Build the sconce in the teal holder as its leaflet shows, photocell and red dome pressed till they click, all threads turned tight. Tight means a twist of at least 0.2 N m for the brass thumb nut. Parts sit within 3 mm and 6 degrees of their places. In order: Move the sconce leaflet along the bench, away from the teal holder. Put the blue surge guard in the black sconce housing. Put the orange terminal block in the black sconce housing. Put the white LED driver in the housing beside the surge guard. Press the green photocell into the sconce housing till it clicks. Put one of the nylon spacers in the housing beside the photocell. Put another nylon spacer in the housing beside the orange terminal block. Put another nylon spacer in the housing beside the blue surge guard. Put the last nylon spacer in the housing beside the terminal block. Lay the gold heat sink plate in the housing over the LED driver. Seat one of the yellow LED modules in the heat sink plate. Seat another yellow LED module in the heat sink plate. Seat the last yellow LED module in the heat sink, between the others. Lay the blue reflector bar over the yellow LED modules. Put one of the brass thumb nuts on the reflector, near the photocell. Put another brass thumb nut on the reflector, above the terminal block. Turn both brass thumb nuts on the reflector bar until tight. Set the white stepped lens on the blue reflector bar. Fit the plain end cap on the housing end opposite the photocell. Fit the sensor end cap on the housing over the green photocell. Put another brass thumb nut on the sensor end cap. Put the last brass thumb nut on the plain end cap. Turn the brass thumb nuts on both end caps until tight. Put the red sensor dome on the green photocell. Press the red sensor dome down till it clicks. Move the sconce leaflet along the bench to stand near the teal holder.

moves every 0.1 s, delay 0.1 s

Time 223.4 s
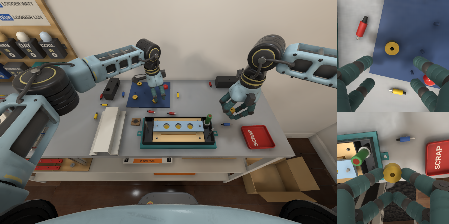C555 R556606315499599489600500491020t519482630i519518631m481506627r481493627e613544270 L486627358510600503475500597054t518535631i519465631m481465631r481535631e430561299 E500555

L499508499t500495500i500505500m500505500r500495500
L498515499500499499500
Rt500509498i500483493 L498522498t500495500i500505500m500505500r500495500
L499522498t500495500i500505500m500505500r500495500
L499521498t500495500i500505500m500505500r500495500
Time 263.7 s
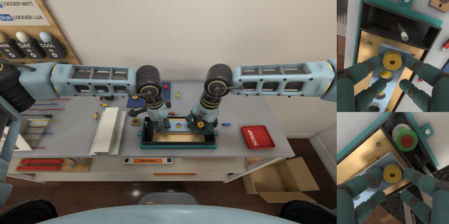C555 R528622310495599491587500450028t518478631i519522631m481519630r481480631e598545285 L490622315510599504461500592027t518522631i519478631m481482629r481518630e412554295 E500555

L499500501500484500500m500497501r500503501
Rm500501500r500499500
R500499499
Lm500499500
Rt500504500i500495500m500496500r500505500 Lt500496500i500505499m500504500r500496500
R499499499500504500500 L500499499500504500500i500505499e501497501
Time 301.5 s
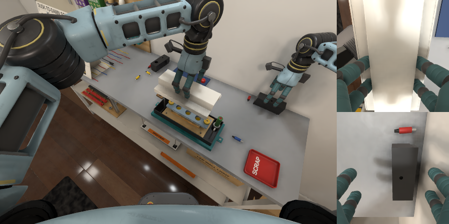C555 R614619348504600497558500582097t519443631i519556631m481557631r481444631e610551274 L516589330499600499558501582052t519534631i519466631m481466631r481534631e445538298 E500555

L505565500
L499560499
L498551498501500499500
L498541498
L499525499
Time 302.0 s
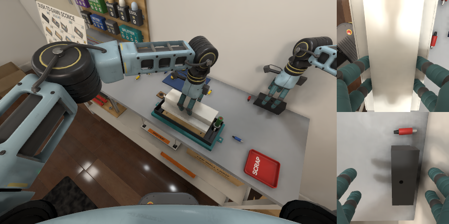C555 R614620348504600498558500582097t519443631i519556631m481557631r481444631e610551274 L520614330500600500558500582052t519534631i519466631m481466631r481534631e450549299 E500555

L498512499
hold
hold
hold
hold
hold
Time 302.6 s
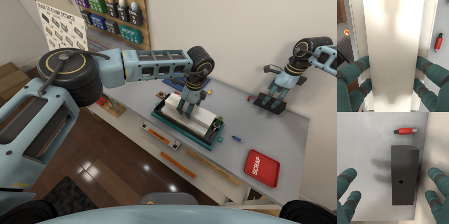C555 R614620349504600498558500582097t519443631i519556631m481557631r481444631e610551274 L519619330500600500558500582052t519534631i519466631m481466631r481534631e450552299 E500555

Rt500510500r500506500
Rt500524501r500515502
Rt500524501
Rt500519501r500515501
Rt500516500r500514500
Rt500516499r500514499
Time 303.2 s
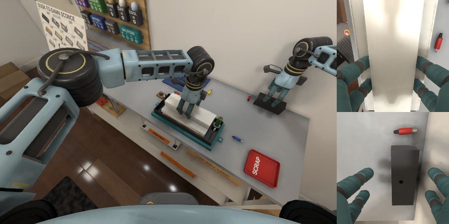C555 R614620349504600498558500582072t519468632i519556631m481557631r481458633e610551274 L519619330500600500558500582052t519534631i519466631m481466631r481534631e450552299 E500555

Rt500515499r500512500
Rr500511500
Rr500510500
Rr500510499
Rr500510499
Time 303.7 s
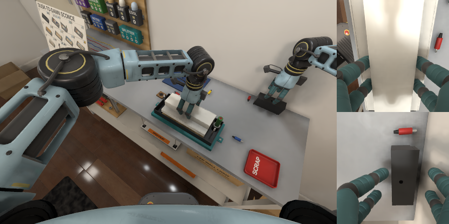C555 R614620349504600498558500582053t519488631i519556631m481557631r481476633e610551274 L519619330500600500558500582052t519534631i519466631m481466631r481534631e450552299 E500555

Rr500509499
hold
hold
hold
hold
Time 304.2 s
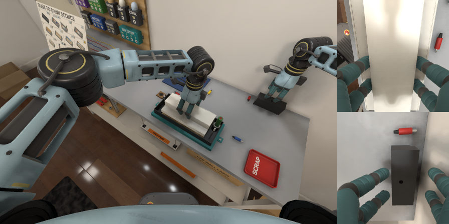C555 R614620348504600498558500582052t519488631i519556631m481557631r481488631e610551274 L519619330500600500558500582052t519534631i519466631m481466631r481534631e450552299 E500555

R498498498
hold
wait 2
R499505499
R499512498
R499518498
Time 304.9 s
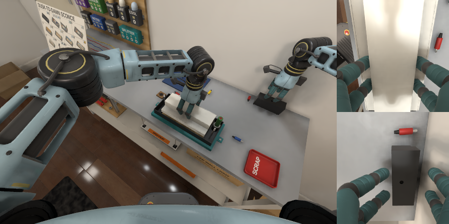C555 R614621348504600498558500582052t519488631i519556631m481557631r481488631e610551274 L519619330500600500558500582052t519534631i519466631m481466631r481534631e450552299 E500555

R499519498500500501500
R499517498
R499513498
hold
hold
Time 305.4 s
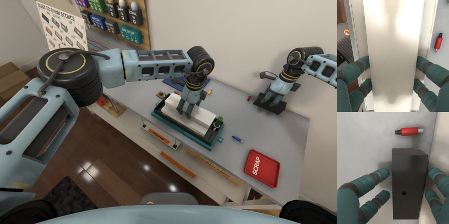C555 R614629348503600497558501582052t519488631i519556631m481557631r481488631e609554275 L519619330500600500558500582052t519534631i519466631m481466631r481534631e450552299 E500555

R499500499
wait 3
Rt500506499i500497500m500497500r500505498
hold
Rt500505499i500497500m500497500r500505498
Rt500503499i500497500m500497500r500504499
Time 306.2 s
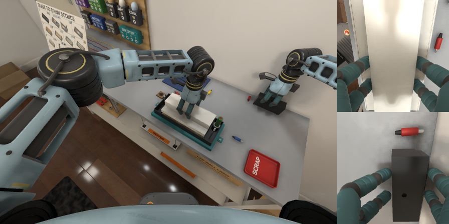C555 R614629348503600497558500582046t519492631i519554631m481555631r481491630e609554275 L519619330500600500558500582052t519534631i519466631m481466631r481534631e450552299 E500555

Rt499503499i500496500m500497500
Rt499504498i500495500m500496500r500503499
Rt499505498i500494501m500494501r500504499
Rt500506498
Rr500504499
Rt501506498r500505498
Rt501506497
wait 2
R497498496
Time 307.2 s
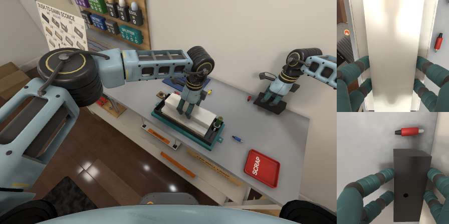C555 R614629348503600497558500582042t519496630i519554631m481553631r481495630e609554275 L519619330500600500558500582052t519534631i519466631m481466631r481534631e450552299 E500555

R494497493
R493497490
R492497489
R493499489
R493500490
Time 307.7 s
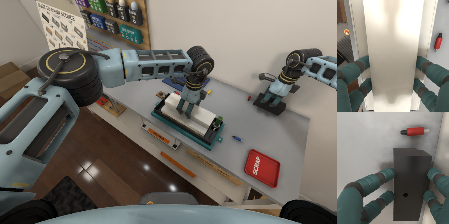C555 R612629346503600498558500582042t519496630i519554631m481553631r481495630e611553273 L519619330500600500558500582052t519534631i519466631m481466631r481534631e449552299 E500555

hold
hold
hold
hold
Rt500497499i500498501m500499501r500498500
Rm500498501
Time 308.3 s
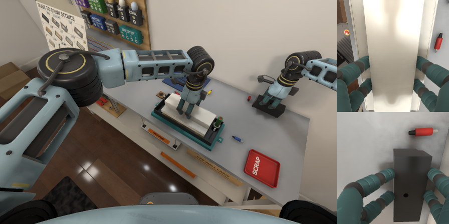C555 R610629344503600497558500582042t519496630i519554631m481554631r481495630e612553271 L519619330500600500558500582052t519534631i519466631m481466631r481534631e449552299 E500555

Rt500497499r500498500
Rt500496499i500498501m500498501r500498499
Rt500495500r500498499
Rt500493502r500498500
Rt500491502i500501500m500501500r500496500
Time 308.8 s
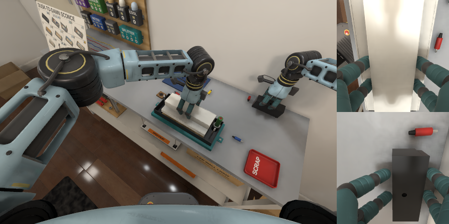C555 R610629344503600498558500582048t519489629i519553632m481553632r481491629e612553271 L519619330500600500558500582052t519534631i519466631m481466631r481534631e450552299 E500555

Rt500492502i500503500m500503500r500496501
Rt500492502r500496501
Rt500493501i500503500m500503500r500495501
Rt500493501i500503500m500503500r500495501
Rt500494500m500503500r500495501
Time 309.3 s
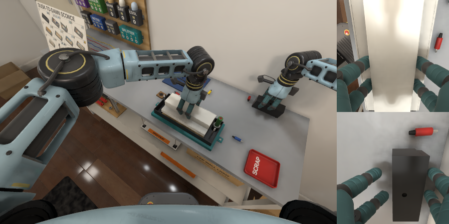C555 R610629344503600497558500582063t519476632i519556632m481556632r481485630e612553271 L519619330500600500558500582052t519534631i519466631m481466631r481534631e450552299 E500555

Rt500494500i500503500m500503500r500495501
Rt499494500m500503500r500496501
Rt499494499i500504499m500504499r500496500
Rt500495499r500496500
Rr500496500
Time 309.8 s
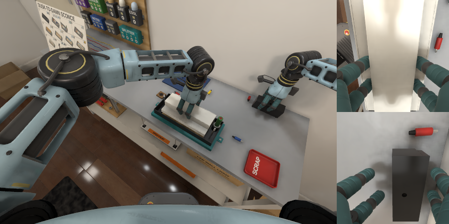C555 R610629344503600497558500582077t518467631i519560632m481561632r481479631e612553271 L519619330500600500558500582052t519534631i519466631m481466631r481534631e450552299 E500555

Rt500498500r500496500
Rr500496500
Rr500496500
Rr500496500
Rr500496500
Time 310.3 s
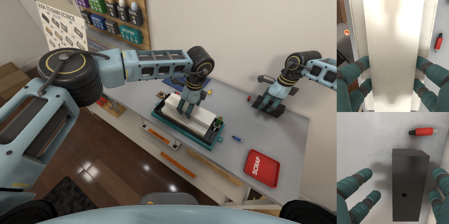C555 R610629344503600497558500582081t518464631i519562631m481562631r481473631e612553271 L519619330500600500558500582052t519534631i519466631m481466631r481534631e450552299 E500555

Rr500496500
Rr500496500
Rr500496500
Rr500496500
Rr500496500
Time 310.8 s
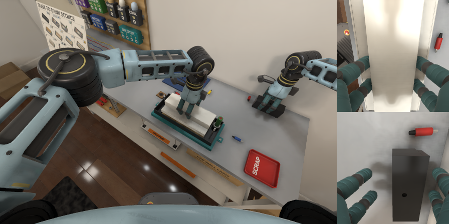C555 R610629344503600497558500582081t518464631i519562631m481562631r481468631e612553271 L519619330500600500558500582052t519534631i519466631m481466631r481534631e450552299 E500555

hold
Ri500494500m500494500
R500499500i500488500m500488500
R501499502i500488500m500489500
R502499504i500489500m500489500
R503498504i500489500m500489500
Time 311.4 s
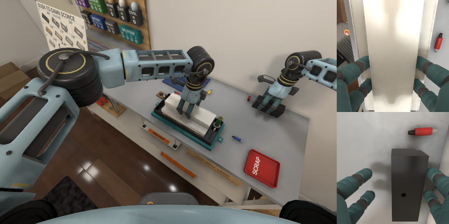C555 R611629344503600497558500582072t518464631i519552631m481552631r481465631e612553271 L519619330500600500558500582052t519534631i519466631m481466631r481534631e450552299 E500555

R502498504i500489500m500489500
R502498504i500489500m500489500
R502499504t500503500i500499500m500499500r500504500
R503499504t500507500i500495500m500495500r500509499
R503499504t500510499i500490499m500490499r500514498
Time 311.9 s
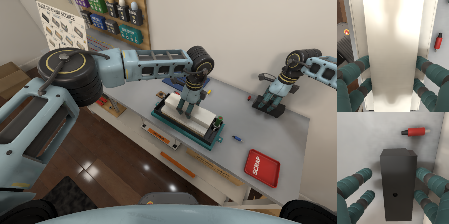C555 R612629346503600497558501582058t518465631i519539631m481539631r481465631e611554273 L519619330500600500558500582052t519534631i519466631m481466631r481534631e450552299 E500555

R502499504t500498500i500496500m500496500r500497500
R501499502
Rm500501500r500490501
Rt500497500r500496500
hold
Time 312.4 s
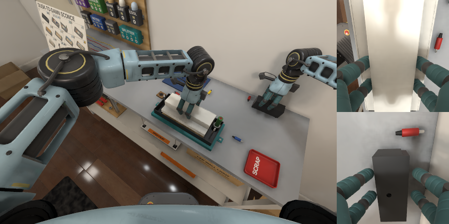C555 R613629348503600497558501582052t518466631i519534631m481535631r481466631e609554275 L519619330500600500558500582052t519534631i519466631m481466631r481534631e450552299 E500555

hold
hold
Rt500511500i500489500m500489500r500511500
R498498498t500503500i500495500m500495500r500505500
Rt500503500i500496500m500496500
Rt500502499i500497499m500497499r500502499
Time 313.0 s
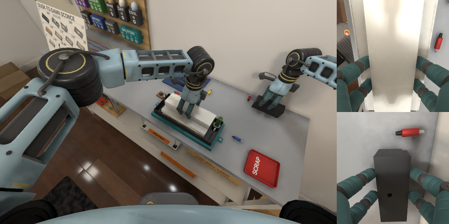C555 R613629348503600497558500582045t518469631i519530632m481530631r481470631e609554275 L519619330500600500558500582052t519534631i519466631m481466631r481534631e450552299 E500555

Rt500507499i500491498m500491498r500509498
Rt500511498i500485496m500485496r500515497
Rt500512498i500482496m500482496r500518496
hold
L499500499
Ri500482495 L499502499500500499500
L498504499
L498505499
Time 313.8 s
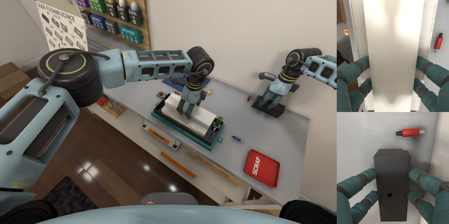C555 R613629348503600497558500582041t518472631i519528631m481529631r481472631e609554275 L519619330500600500558500582052t519534631i519466631m481466631r481534631e449552299 E500555

L498505499
L499505499
L499505498
L499505498
hold
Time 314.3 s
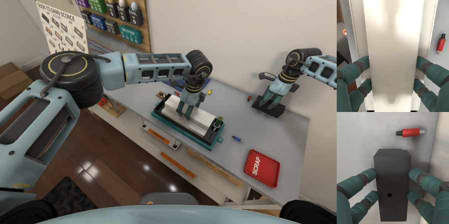C555 R613629348503600497558500582041t518471631i519528631m481529631r481472631e609554275 L519622330501600500558500582052t519534631i519466631m481466631r481534631e449553299 E500555

L499501499
hold
hold
R499488499 L499501499t500489498i500518496m500519496r500481495
R498477499 Lt500496500i500506499m500506499r500493499
R495462499500502500500 Lt500501500i500499500m500499500r500501500
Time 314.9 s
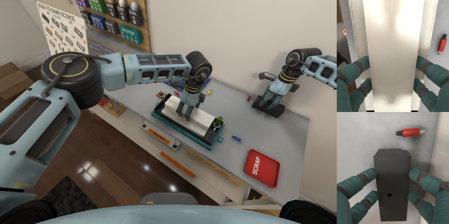C555 R613629348503600497558500582041t518471631i519528631m481529631r481472631e610554275 L519623330501600500558500582052t519534631i519466631m481466631r481534631e449554299 E500555

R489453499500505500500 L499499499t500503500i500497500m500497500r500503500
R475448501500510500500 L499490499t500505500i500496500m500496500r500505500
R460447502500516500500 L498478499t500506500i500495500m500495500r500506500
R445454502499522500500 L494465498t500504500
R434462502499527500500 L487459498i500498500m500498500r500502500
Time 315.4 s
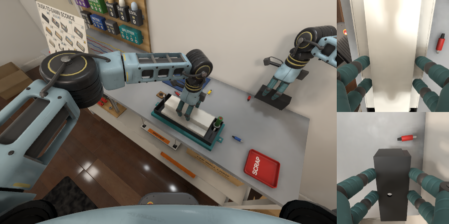C555 R606610348503600498565500576041t518471631i519528631m481529631r481472631e610548273 L519620330501600500558500582062t519539631i519461631m481461631r481539631e449552299 E500555

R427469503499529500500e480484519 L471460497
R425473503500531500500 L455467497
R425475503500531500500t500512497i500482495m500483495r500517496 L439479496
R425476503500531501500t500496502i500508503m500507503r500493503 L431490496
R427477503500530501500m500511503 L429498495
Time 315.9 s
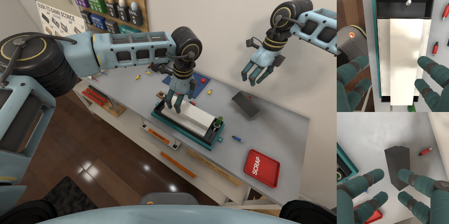C555 R578597350502600497591500542015t518482629i519513627m481513628r481487627e603541280 L506605329501600501558498582066t519541631i519459631m481459631r481541631e435544299 E500555

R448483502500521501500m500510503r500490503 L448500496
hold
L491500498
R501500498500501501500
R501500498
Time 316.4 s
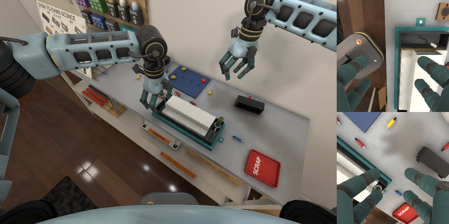C555 R559591351500600496599500516032t518476631i519524631m481523631r481476631e596538286 L488605328502600501558499582066t519541631i519459631m481459631r481541631e418544296 E500555

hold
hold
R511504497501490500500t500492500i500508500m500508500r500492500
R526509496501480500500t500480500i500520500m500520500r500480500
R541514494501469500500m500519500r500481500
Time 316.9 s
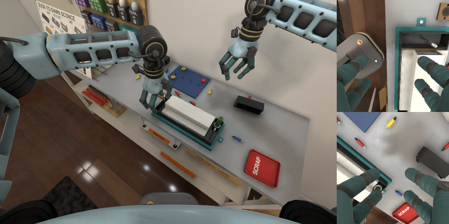C555 R559591351500600496598501518036t518474631i519525631m481525631r481475631e596538285 L488605328501600500558499582066t519541631i519459631m481459631r481541631e418544296 E500555

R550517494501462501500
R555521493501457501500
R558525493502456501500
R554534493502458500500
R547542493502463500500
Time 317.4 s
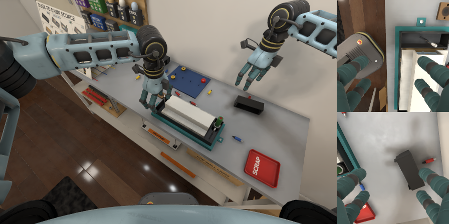C555 R580599349500600498575501566071t518456631i519543631m481543631r481456631e606543278 L488605328501600500558499582066t519541631i519459631m481459631r481541631e418544296 E500555

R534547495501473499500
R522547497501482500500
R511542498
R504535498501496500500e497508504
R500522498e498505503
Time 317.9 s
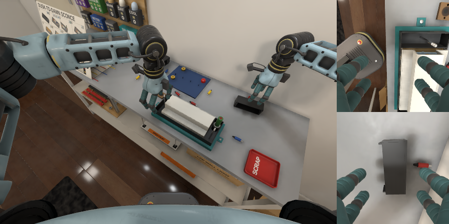C555 R594618348500600500544501590072t518456631i519544631m481544631r481456631e611551274 L488605328501600500558499582066t519541631i519459631m481459631r481541631e418544296 E500555

Re498500502
hold
hold
hold
R499506499
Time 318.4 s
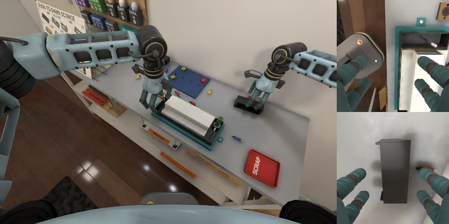C555 R595624348500600500544500590072t518456631i519544631m481544631r481456631e610552274 L488605328501600500558499582066t519541631i519459631m481459631r481541631e418544296 E500555

R500513499
R500519499500499499500
R499519498
R497516494
R495510490500500500500
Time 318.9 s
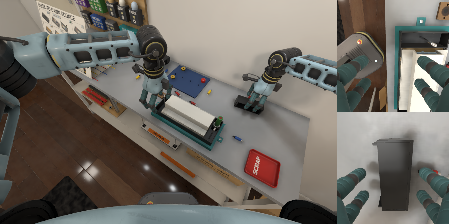C555 R595630347500600500543500590072t518456631i519544631m481544631r481456631e610554275 L488605328501600500558499582066t519541631i519459631m481459631r481541631e418544296 E500555

R494503488
R495497489
R495493491
R495492491
R495493491
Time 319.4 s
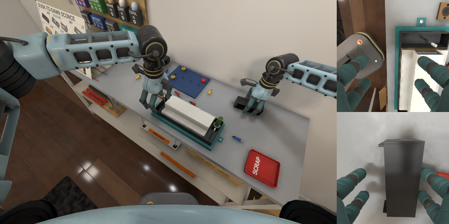C555 R593631344500600500543500590072t518456631i519544631m481544631r481456631e612554272 L488605328501600500558499582066t519541631i519459631m481459631r481541631e418544296 E500555

R495493490
R495494490
R495494490
R494495490
R495495490
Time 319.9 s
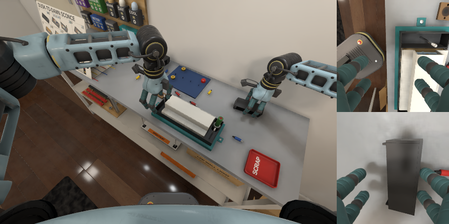C555 R591629340500600500543500590072t518456631i519544631m481544631r481456631e614553270 L488605328501600500558499582066t519541631i519459631m481459631r481541631e418544296 E500555

R495494490
R495494490
R495494490
R494495489
R494496489
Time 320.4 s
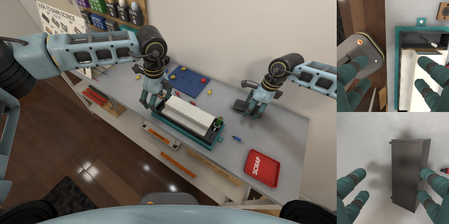C555 R590627336500600500543500590072t518456631i519544631m481544631r481456631e616552267 L488605328501600500558499582066t519541631i519459631m481459631r481541631e418544296 E500555

R494497489
R494498489
R494499489
R494499489
R495500489
